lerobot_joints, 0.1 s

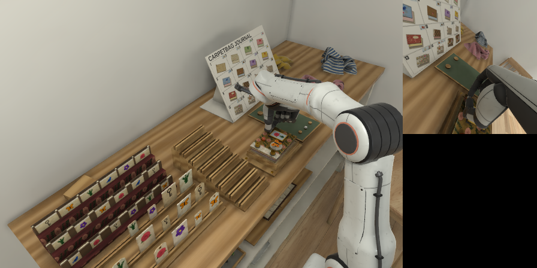R joints 31 13 100 -57 63 63, 521 -395 864, 0 0 -100, -1 -100 0, 0, tips 24 53 155, 26 78 157, 9 64 89, -14 62 79, -32 60 72. Torso joints 326. Base. Camera 92 474 1634, 52 -56 -65, -75 -66 -3
{"j1.pos": 30.8, "j2.pos": 13.3, "j3.pos": 99.9, "j4.pos": -57.1, "j5.pos": 62.8, "j6.pos": 63.4, "grip.pos": 0, "thumb_x.pos": 24.0, "thumb_y.pos": 52.7, "thumb_z.pos": 154.6, "index_x.pos": 26.0, "index_y.pos": 78.3, "index_z.pos": 156.9, "middle_x.pos": 9.4, "middle_y.pos": 63.9, "middle_z.pos": 88.8, "ring_x.pos": -14.3, "ring_y.pos": 61.6, "ring_z.pos": 78.6, "little_x.pos": -31.9, "little_y.pos": 60.0, "little_z.pos": 71.6, "t1.pos": 325.7, "forward.pos": 0.0, "left.pos": 0.0, "turn_left.pos": 0.0}

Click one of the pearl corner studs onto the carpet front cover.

{"j1.pos": 30.8, "j2.pos": 13.3, "j3.pos": 100.1, "j4.pos": -57.1, "j5.pos": 62.6, "j6.pos": 63.7, "grip.pos": 0, "thumb_x.pos": 26.0, "thumb_y.pos": 61.7, "thumb_z.pos": 150.6, "index_x.pos": 28.0, "index_y.pos": 68.8, "index_z.pos": 151.9, "middle_x.pos": 9.4, "middle_y.pos": 64.0, "middle_z.pos": 88.8, "ring_x.pos": -14.6, "ring_y.pos": 61.3, "ring_z.pos": 78.7, "little_x.pos": -30.9, "little_y.pos": 59.0, "little_z.pos": 72.6, "t1.pos": 325.8, "forward.pos": 0.0, "left.pos": -0.2, "turn_left.pos": 0.0}
